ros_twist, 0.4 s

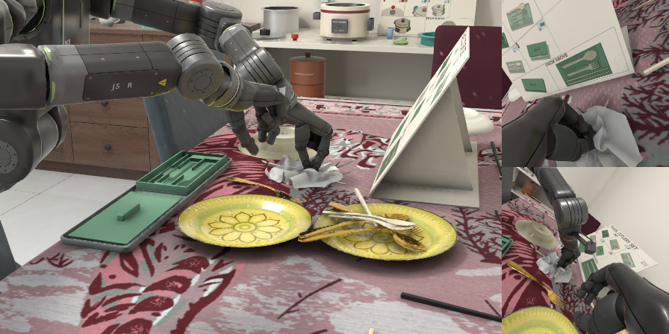R 459 -254 888, 21 27 -94, 58 74 34, 18, tips 15 30 124, 24 63 125, 6 63 125, -10 40 66, -21 39 59. L 559 -42 770, 0 0 -100, -97 -26 0, 0, tips 15 -40 125, 24 -49 125, 3 -46 125, -10 -43 56, -22 -42 51. Base. Camera 479 -1302 1197, -3 95 -32, 100 3 -1

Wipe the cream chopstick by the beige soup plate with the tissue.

right_twist: {linear: {x: 0.000, y: 0.000, z: 0.000}, angular: {x: 0.00, y: 0.00, z: 0.00}}
right_gripper: {position: 0.018}
right_thumb: {thumb_x: 0.000, thumb_y: 0.000, thumb_z: 0.000}
right_index: {index_x: 0.000, index_y: 0.000, index_z: 0.000}
right_middle: {middle_x: 0.000, middle_y: 0.000, middle_z: 0.000}
right_ring: {ring_x: 0.000, ring_y: 0.000, ring_z: 0.000}
right_little: {little_x: 0.000, little_y: 0.000, little_z: 0.000}
left_twist: {linear: {x: 0.103, y: -0.081, z: 0.000}, angular: {x: 0.00, y: 0.00, z: 0.00}}
left_gripper: {position: 0.000}
left_thumb: {thumb_x: 0.000, thumb_y: 0.000, thumb_z: 0.000}
left_index: {index_x: 0.000, index_y: 0.000, index_z: 0.000}
left_middle: {middle_x: 0.000, middle_y: 0.000, middle_z: 0.000}
left_ring: {ring_x: 0.000, ring_y: 0.000, ring_z: 0.000}
left_little: {little_x: 0.000, little_y: 0.000, little_z: 0.000}
cmd_vel: {linear: {x: 0.000, y: 0.000}, angular: {z: 0.000}}
